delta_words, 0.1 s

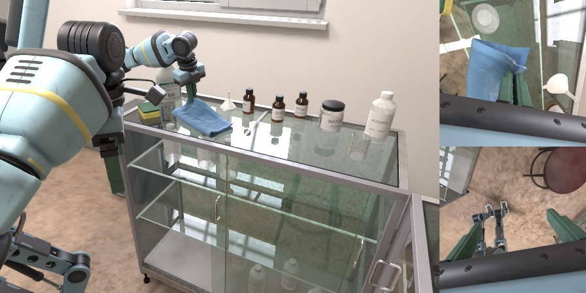R -184 305 456, 0 100 1, 28 1 -96, 110. L -103 421 1101, 7 98 17, 76 -17 63, 4. Camera 1453, 0 50 86, 100 0 0

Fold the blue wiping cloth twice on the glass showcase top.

R right 0 L right 5 down 12 away 7 tipaway 0 close 2
